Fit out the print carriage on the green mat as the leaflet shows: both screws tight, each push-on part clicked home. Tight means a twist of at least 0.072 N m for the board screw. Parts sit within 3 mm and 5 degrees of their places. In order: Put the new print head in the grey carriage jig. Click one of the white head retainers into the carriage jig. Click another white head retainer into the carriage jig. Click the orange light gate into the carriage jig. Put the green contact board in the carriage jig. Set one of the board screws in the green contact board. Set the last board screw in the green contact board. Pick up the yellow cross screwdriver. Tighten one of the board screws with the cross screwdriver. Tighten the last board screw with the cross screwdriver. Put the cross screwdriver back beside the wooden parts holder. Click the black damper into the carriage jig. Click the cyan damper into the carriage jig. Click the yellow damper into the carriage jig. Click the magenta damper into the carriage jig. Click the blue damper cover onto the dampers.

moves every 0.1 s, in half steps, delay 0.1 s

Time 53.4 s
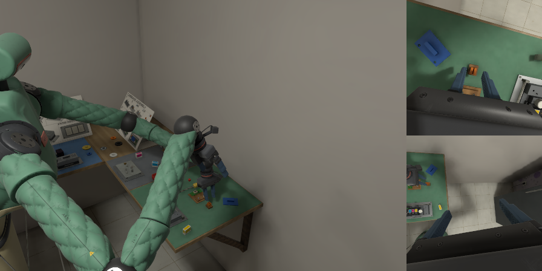C529 R518670490548587508566470431110e452676378 L521776576516597479420500440035e400700644

hold
hold
R495496503
R493494507
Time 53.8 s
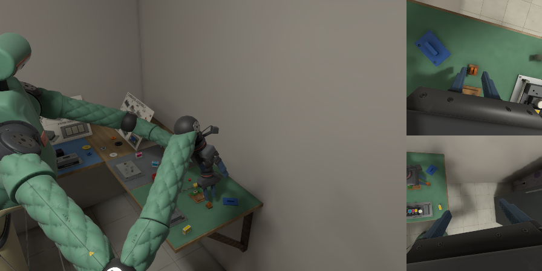C529 R519670489548587508566470431110e452676378 L521776576516597479420500440035e400700644

hold
R495496503
hold
hold
L496514499500500500507
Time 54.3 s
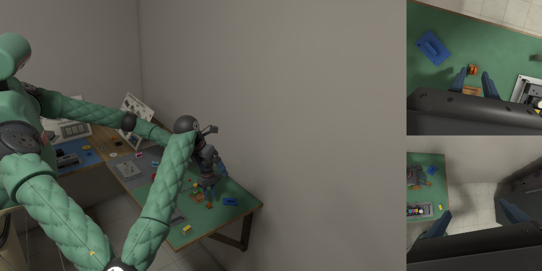C529 R518670490548587508566470431110e453676379 L521776576516597479420500440035e400700644

L496530499
L496538501
L498534502
L496530501
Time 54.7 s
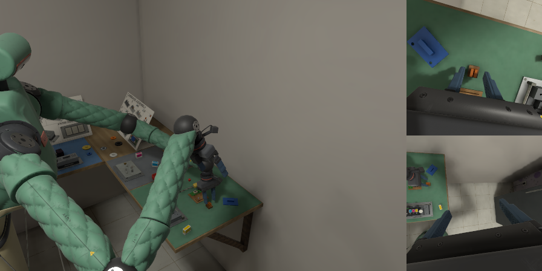C529 R518670490548587508566470431110e453676379 L521783576515597479420500440042e400702642

L496524501
L496514501
hold
hold
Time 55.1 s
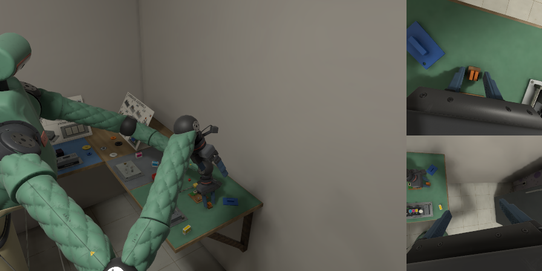C529 R518670490548587508566470431110e453676379 L520787576515597479420500440042e399704640

hold
L498496502500500500460
L498496502500500500460
L498496502500500500460
L498496502500500500472
hold
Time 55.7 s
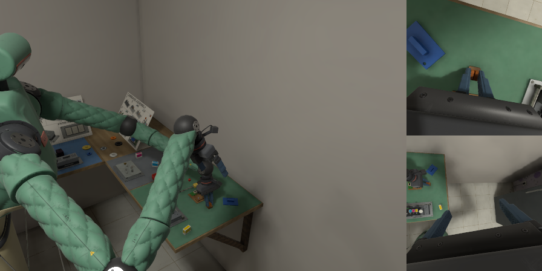C529 R518670490548587508566470431110e453676379 L521787576515597479420500440015e400704640

hold
L496482499
L496454499
L498424502
L498408502
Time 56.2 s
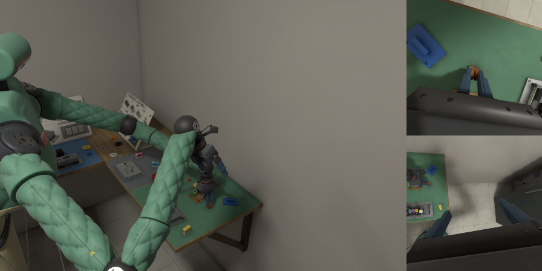C529 R518670490548587508566470431110e453676379 L520784576515597480420500440015e400703642

L485400501500500498500
L465404503501500496500
L437424510504500493500
L412452513506500491500
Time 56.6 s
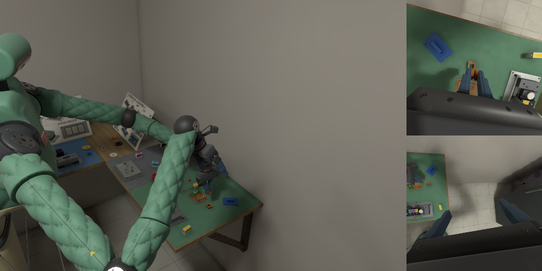C529 R518670490548587508566470431110e453676379 L518765577517597480420502440015e398695650

L393476514506498491500
L386488512503498494500
L388494511
L386500512
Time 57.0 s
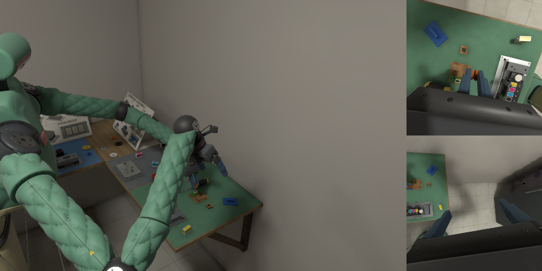C529 R518670490548587508566470431110e453676379 L498758579524596484421509439015e384693665

L384506512499502504500
L384512510497502507500
L390520509494502511500
L400532509494502511500
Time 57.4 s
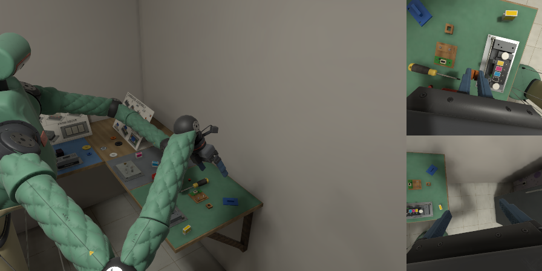C529 R518670490548587508566470431110e453676379 L474759581522596483421507440015e369694676

L423550507494502509500
L455562503
L479568502
L492560500
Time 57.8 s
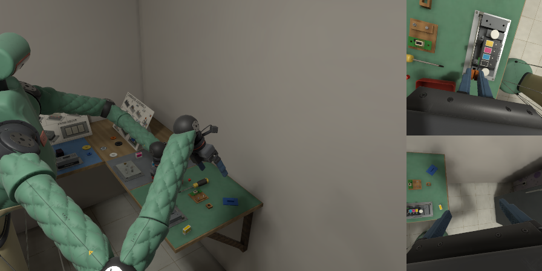C529 R518670490548587508566470431110e453676379 L459767583516597480420501440015e359699680

L496542499
L496520501500500500500
hold
hold
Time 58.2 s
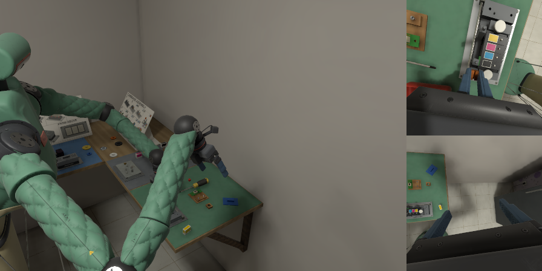C529 R518670490548587508566470431110e453676379 L458778583515597479420500440015e357703678

hold
L498504500
L500510500e512502492
L498510500
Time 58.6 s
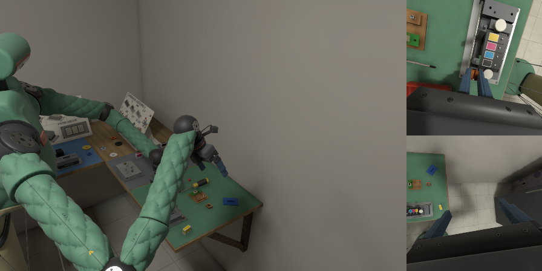C529 R518670490548587508566470431110e453676379 L458778583516597479420500440015e357703678

L498508500
L496510499
L496510501
L498514502
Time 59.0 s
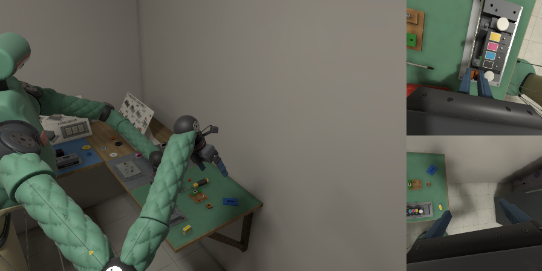C529 R518670490548587508566470431110e453676379 L458781583516597479420500440015e358703678

L498518502
L498512500
L498512500
L498514500
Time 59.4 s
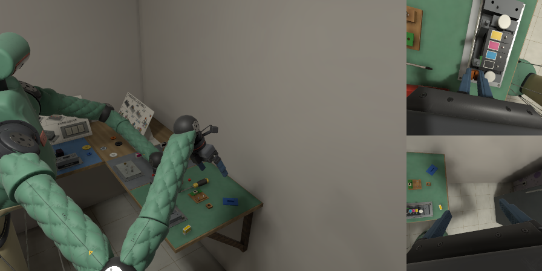C529 R518670490548587508566470431110e453676379 L458782583516597479420500440015e357704677

L498512500
L498504500
L498494500
hold
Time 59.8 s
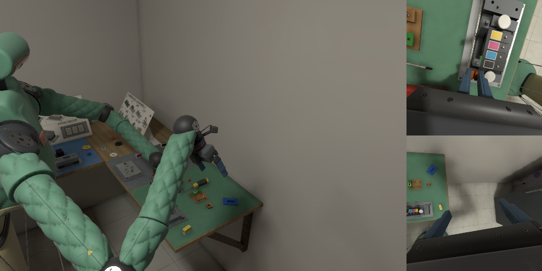C529 R518670490548587508566470431110e453676379 L458782583516597479420500440015e358704677

L498492500
hold
hold
L496496499
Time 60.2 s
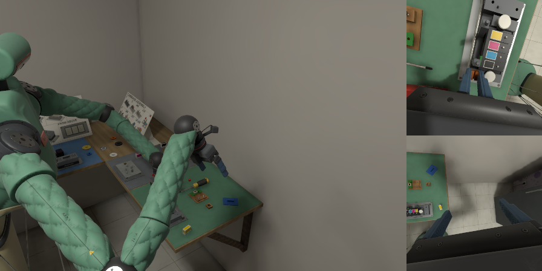C529 R518670490548587508566470431110e453676379 L458782583515597480420500440015e358704677

hold
hold
hold
L498496502
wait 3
R497498506500500500460 L498496502500500500510
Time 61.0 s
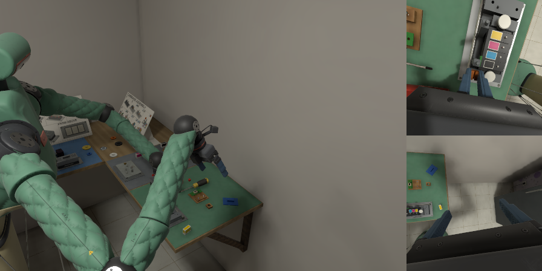C529 R518670490548587508566470431110e453676379 L458782583516597479420500440015e357704677

R493512527502500500460 L498498502500500500507
R488528551504502501460
R485544577508502502460 L496498499
R484554591508502502460
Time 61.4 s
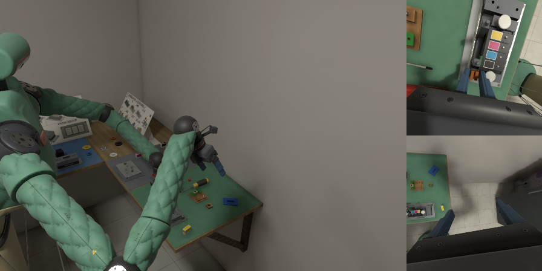C529 R517673495548587509566471431084e454679382 L458782583515597480420500440022e357704677

R483560597507502504471
R483560597510502502500 L498492502
R482560594510502502500 L498464502
R482560592510502502500 L498434502
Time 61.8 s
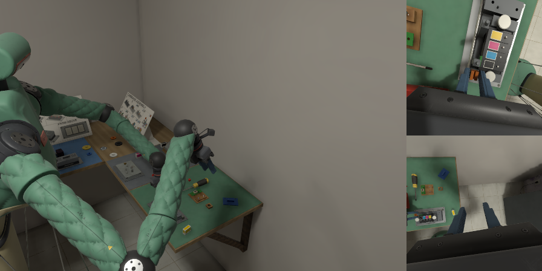C529 R515686514546588514565477428039e459689396 L458782583515597479420500440022e358704677

R482558592510502502500 L498410510503500496500
R482562594510502502500 L497402526505498495500
R482564592510502502500 L497414558513498488500
R482566592510502502500 L494434591522496484500
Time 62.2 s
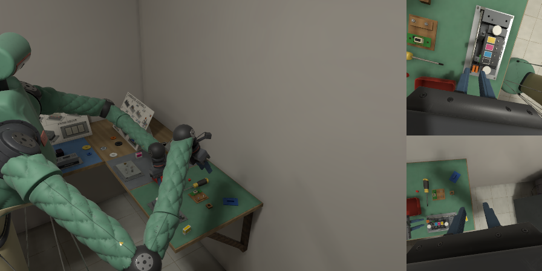C529 R512699533545587519565483425039e461700410 L458766585518597481420503440022e357697682

R482566592508502502500 L497450611524496480500
R483568588507502504500 L496460615524496482500e454454538
R485570589507502503500 L495466619524496482500
R486570583507502503500 L495472617523496484500
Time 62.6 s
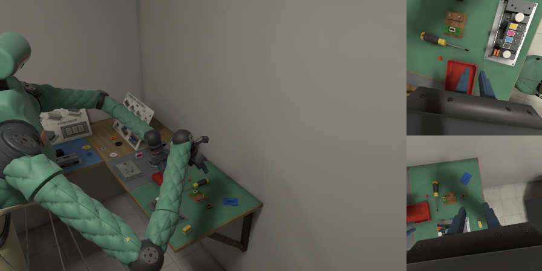C529 R509714553543587523564489424039e461710424 L458755606530595497423522440022e347687691

R486572583506502503500 L495478621523496484500
R484572580506502503500 L496482615523496484500
R484570582506502503500e483546578 L495488597519496487500
R484572580506502503500 L496492573514498491500
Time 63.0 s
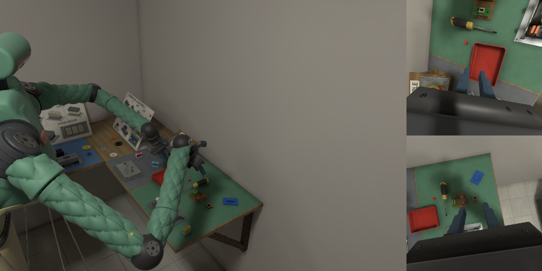C529 R507729570541587526563494422039e459719438 L457751631541590513429540443022e334680697

R487576579504502503500 L498494542509500494500
R487576579504504503500 L500496512505500497500
R487576577502504502500 L500496498e513496498
R488574571502502502500
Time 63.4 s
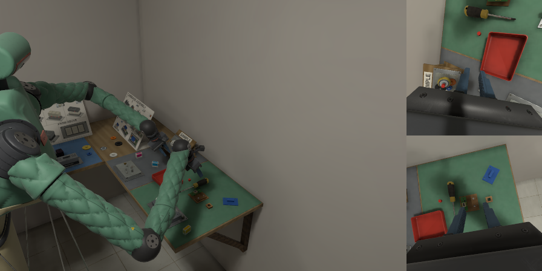C529 R504745588539588527561497421039e455727452 L457750642545587520431548445022e328679699

R489576555502502502500
R492576539502502502500
R494574521
R496570511502500500500
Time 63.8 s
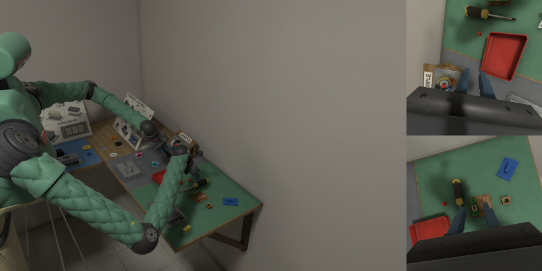C529 R502762600538588527560499420039e451732464 L457750642545587520431548445022e329678699

R500562502
R498550498
R499530496
R499510496
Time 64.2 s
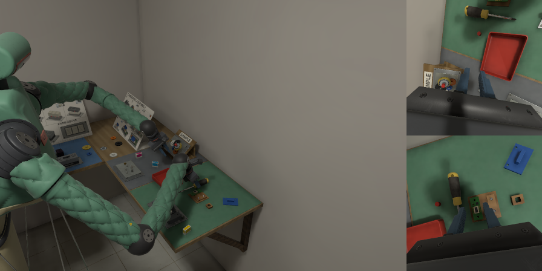C529 R502775602538588528560500420039e447736465 L457750642545587520431548445022e329678699

hold
hold
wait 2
R501496496 L499496494
R501496494 L500496492
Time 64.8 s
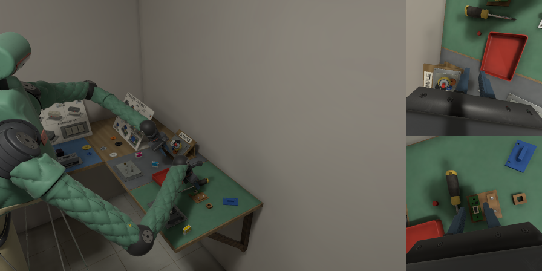C529 R501777602538588528560500420039e447736465 L457750642545587520431548445022e329678699

hold
hold
hold
R498516500
R498536502
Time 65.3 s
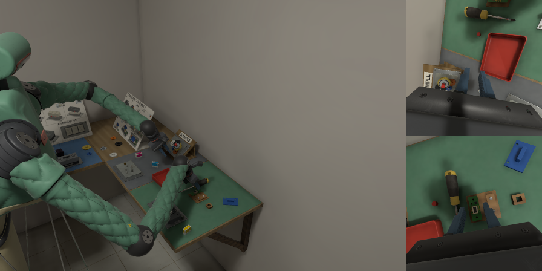C529 R502777602538588528560500420039e447736464 L457750641545587520431548445022e329678699

R498546502
R498536500
R498520498
hold
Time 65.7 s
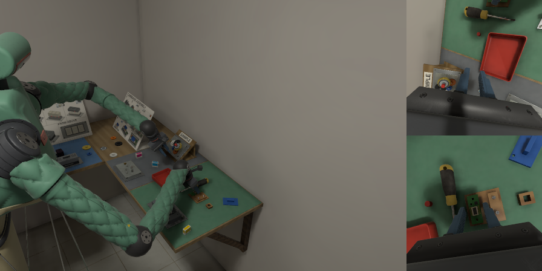C529 R502785602538588528560500420039e445738465 L457750641545587520431548445022e329678699

R498496498
hold
R498498498500500500460
hold
hold
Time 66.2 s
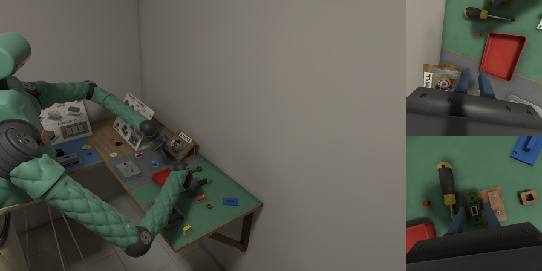C529 R502786602538588528560500420039e444738465 L457750641545587520431548445022e329678699

hold
R498496498
hold
R498490498
R498466498
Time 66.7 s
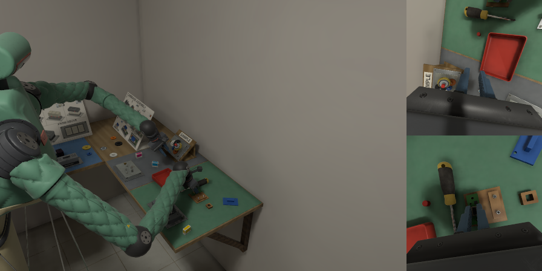C529 R502786602538588528560500420013e444738465 L457750641545587520431548445022e329678699

R498438498
R497412495
R494400487
R483408462502500500500
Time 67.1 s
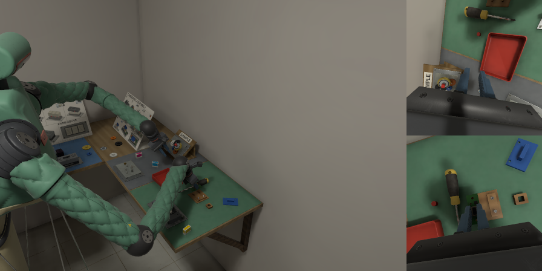C529 R501776602538588528560500420013e447736465 L457750641545587520431548445022e329678699

R466434432
R454456410e491508423
R449474398
R445490394500500500500
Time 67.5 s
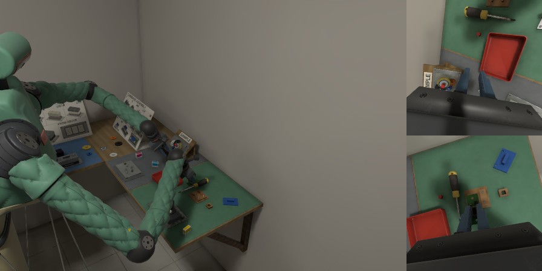C529 R496761591538588529560501420013e448734453 L457750641545587520431548445022e329678699

R447496396
R446504392
R447508394498500502500
R449518396 L500498498
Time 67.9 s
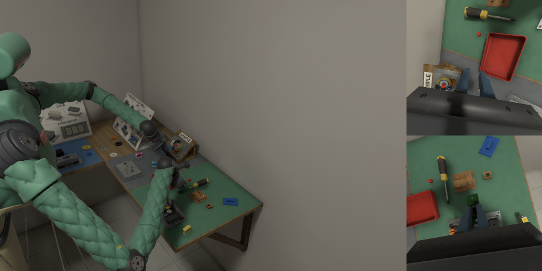C529 R485759569538588529560501420013e443735431 L457750641545587520431548445022e329678699

R453530407
R463552430
R478566457
R490570480
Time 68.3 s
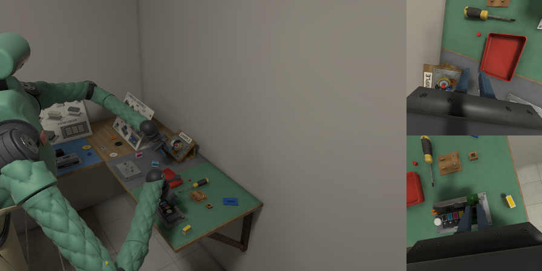C529 R475766551538588528560500420013e436734412 L457750641545587520431548445022e329678699

R497558493
R498534500
hold
hold
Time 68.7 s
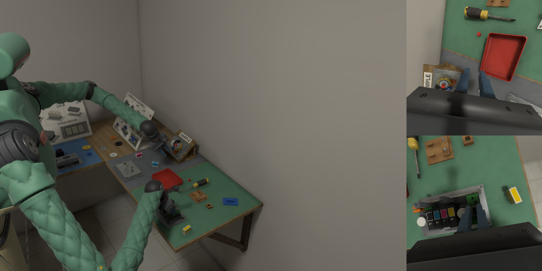C529 R474778549537588528560500420013e431737409 L457750641545587520431547445022e329678699

hold
R499504496
R499510496
R499512496498500500500
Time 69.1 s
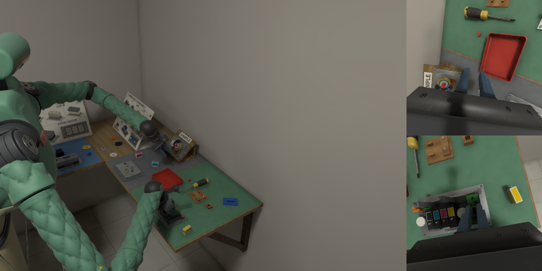C529 R474778549537588528560500420013e431737409 L457750641545587520431548445022e329678699

R498510498
R498510498
R498510498
R498506498
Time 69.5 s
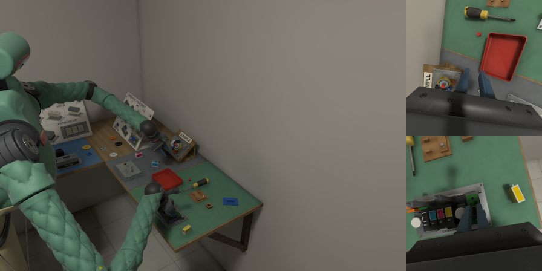C529 R474781549538589527560499420013e430737409 L457750641545587520431548445022e329678699

hold
hold
R498500498500500500510
R498500498500500500507
hold
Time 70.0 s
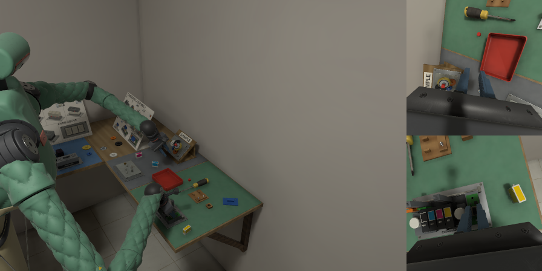C529 R474782549538588527560499420013e430738409 L457750641545587520431548445022e329678699

hold
R498492498
R498468498
R502440500
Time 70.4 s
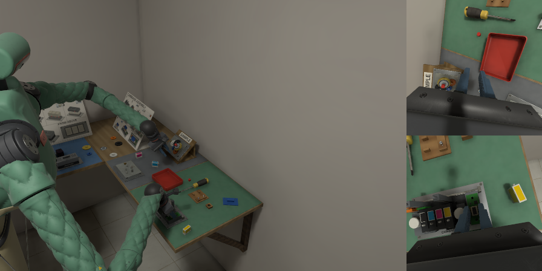C529 R474782549538589527560499420020e430738409 L457750641545587520431548445022e329678699

R509418508500500502500
R518412522497500506500
R540428547494500509500
R556456566491500513500
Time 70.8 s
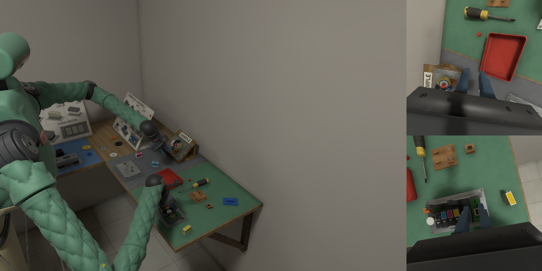C529 R476767551536589527560500420020e435735413 L457750641545587520431548445022e329678699

R566478578489500514500
R569482583489500514500
R568490581489500514500
R566496578489500516500
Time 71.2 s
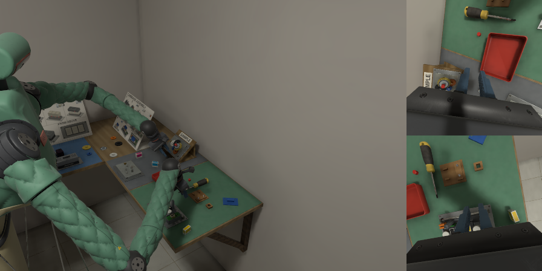C529 R489762566527594520560500420020e446733434 L457750641545587520431547445022e329678699

R564502578488500518500
R566506578486500522500
R563518573483500523500
R556528566481500523500
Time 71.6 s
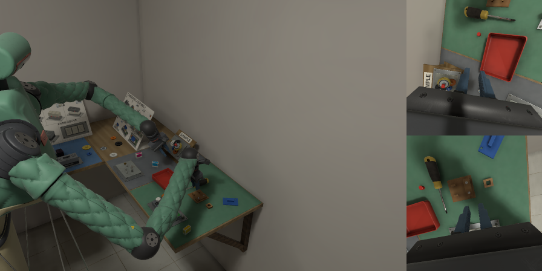C529 R503763583514598511560500420020e455727458 L457750641545587520431548445022e329678699

R538546546486500518500
R521560527492500511500
R509564506
R504554499
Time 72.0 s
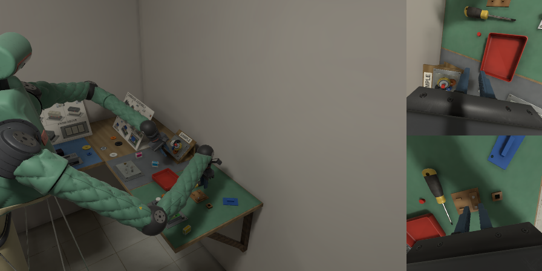C529 R512770594501600501560500420020e458722479 L457750641545587520431547445022e329678699

R499532496
R498510498500500500500
hold
hold
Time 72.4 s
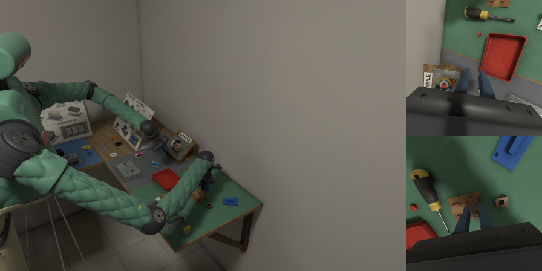C529 R513780594500600500560500420020e456723480 L457750641545587520431548445022e329678699

hold
hold
R496514497
R494532497
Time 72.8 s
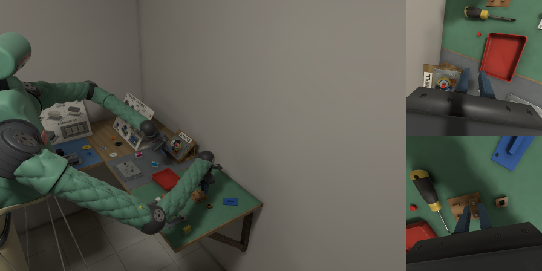C529 R513780595500600500560500420020e456723480 L457750641545587520431548445022e329678699

R494540499500502498500
R498532498
R498516498
R498504498
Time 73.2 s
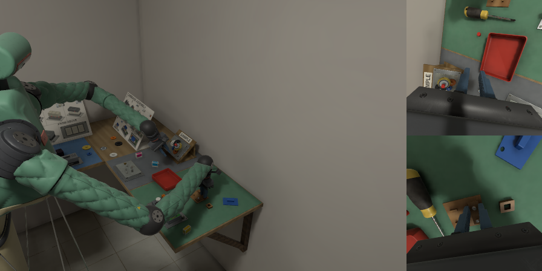C529 R512788595501600500559499419020e455725481 L457750641545587520431548445022e329678699

Re494500521
hold
hold
R500496498500500500480
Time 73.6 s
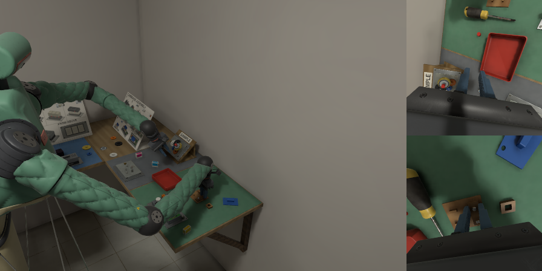C529 R512788595501600500559500419020e454726481 L457750641545587520431548445022e329678699

hold
hold
hold
R498492498
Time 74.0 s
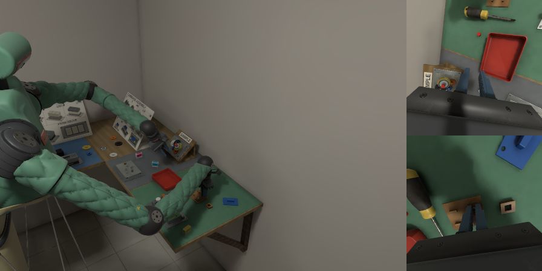C529 R512788595500600500559500419008e454726482 L457750641545587520431548445022e329678699

R498468498
R499438496
R499412496
R496402491
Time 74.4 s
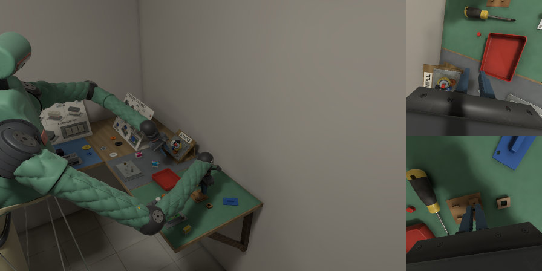C529 R512780595501600500559499419008e455725480 L457750641545587520431548445022e329678699

R480406478502500498500e513486484
R466418457503500496500e506500460
R450446433503500496500e497516434
R439470417505498497500e488524416
